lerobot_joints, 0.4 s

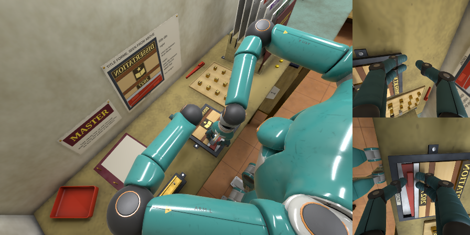R joints 105 26 -94 117 77 -70 115, 312 47 46, 12 5 -99, 99 2 13, 18, tips 0 -18 145, 12 17 147, -12 16 147. L joints 93 59 -86 121 -117 67 89, 475 111 94, 40 -11 -91, 92 1 40, 17, tips 0 18 145, 12 -16 147, -12 -17 147. Torso joints 470. Base. Camera 214 351 740, 39 -35 -85, -76 -64 -8
{"right_j1.pos": 105.2, "right_j2.pos": 26.0, "right_j3.pos": -94.4, "right_j4.pos": 117.1, "right_j5.pos": 77.3, "right_j6.pos": -69.7, "right_j7.pos": 114.7, "right_grip.pos": 14, "right_thumb_x.pos": 0.0, "right_thumb_y.pos": -18.3, "right_thumb_z.pos": 145.5, "right_index_x.pos": 11.5, "right_index_y.pos": 16.6, "right_index_z.pos": 146.8, "right_middle_x.pos": -11.5, "right_middle_y.pos": 16.4, "right_middle_z.pos": 146.7, "left_j1.pos": 93.2, "left_j2.pos": 59.4, "left_j3.pos": -85.5, "left_j4.pos": 120.8, "left_j5.pos": -117.2, "left_j6.pos": 66.9, "left_j7.pos": 88.8, "left_grip.pos": 14, "left_thumb_x.pos": 0.0, "left_thumb_y.pos": 17.7, "left_thumb_z.pos": 145.3, "left_index_x.pos": 11.5, "left_index_y.pos": -16.3, "left_index_z.pos": 146.6, "left_middle_x.pos": -11.5, "left_middle_y.pos": -17.0, "left_middle_z.pos": 146.7, "t1.pos": 470.0, "forward.pos": 0.0, "left.pos": 0.0, "turn_left.pos": 0.0}

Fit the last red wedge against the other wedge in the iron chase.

{"right_j1.pos": 106.2, "right_j2.pos": 26.8, "right_j3.pos": -93.2, "right_j4.pos": 118.1, "right_j5.pos": 78.8, "right_j6.pos": -70.5, "right_j7.pos": 114.7, "right_grip.pos": 14, "right_thumb_x.pos": 0.0, "right_thumb_y.pos": -17.2, "right_thumb_z.pos": 145.7, "right_index_x.pos": 11.5, "right_index_y.pos": 16.3, "right_index_z.pos": 146.7, "right_middle_x.pos": -11.5, "right_middle_y.pos": 16.3, "right_middle_z.pos": 146.7, "left_j1.pos": 93.2, "left_j2.pos": 59.4, "left_j3.pos": -85.5, "left_j4.pos": 120.8, "left_j5.pos": -117.3, "left_j6.pos": 66.9, "left_j7.pos": 88.8, "left_grip.pos": 14, "left_thumb_x.pos": 0.0, "left_thumb_y.pos": 18.2, "left_thumb_z.pos": 145.7, "left_index_x.pos": 11.5, "left_index_y.pos": -15.6, "left_index_z.pos": 146.4, "left_middle_x.pos": -11.5, "left_middle_y.pos": -17.3, "left_middle_z.pos": 146.7, "t1.pos": 470.0, "forward.pos": 0.0, "left.pos": -0.1, "turn_left.pos": 0.0}
